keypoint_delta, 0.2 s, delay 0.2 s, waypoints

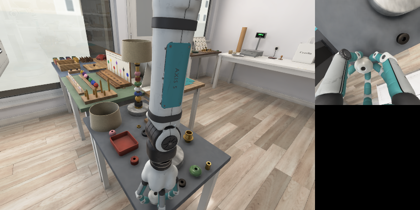R 21 481 284, 0 100 0, 67 0 -74, 39, tips 0 -32 148, 21 -7 147, 13 17 147, -17 25 147, -38 -12 146. Base. Camera 528, 2 48 88, 100 -4 0

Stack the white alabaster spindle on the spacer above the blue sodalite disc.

R497399534508501485492501515t500514494i496502498m497495496r508485492l504502499 B500500500
